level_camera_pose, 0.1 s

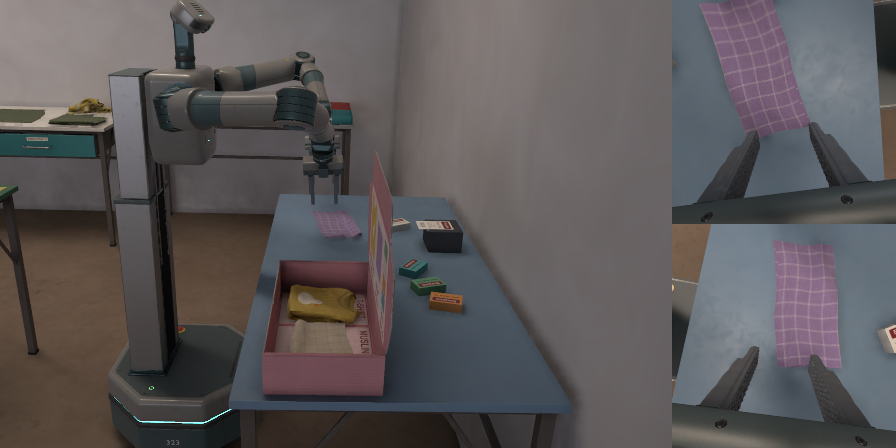R -23 618 1921, 4 94 34, 100 -5 3, 66. L -30 618 2160, 6 99 -11, -100 5 -3, 66. Base. Camera 752, 1 34 94, 100 -3 0
R494654730504594534600495503066 L492654790506599489400505497066 B500500500

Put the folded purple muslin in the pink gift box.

R492654733507594533599498486066 L499654788500599483401503514066
